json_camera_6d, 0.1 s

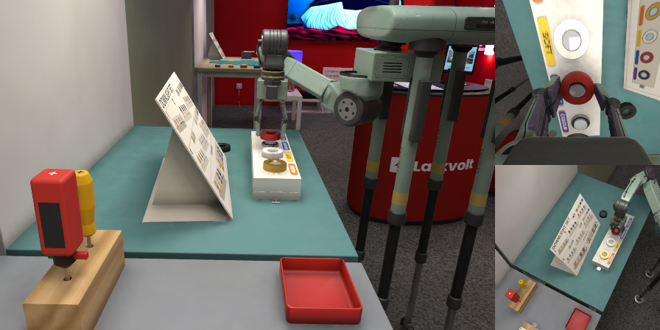R 67 -101 1176, -3 94 34, -100 -5 8, 58. Base. Camera 413, 3 -94 -34
{"arm": {"position": [0.067, -0.101, 1.176], "rotation": [-0.089, 0.333, -0.939, -0.996, -0.054, 0.075], "gripper": 0.058}, "base": [0.000, 0.000, 0.000]}

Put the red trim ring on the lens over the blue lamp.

{"arm": {"position": [0.068, -0.100, 1.176], "rotation": [-0.084, 0.338, -0.937, -0.996, -0.053, 0.070], "gripper": 0.051}, "base": [0.000, 0.000, 0.000]}
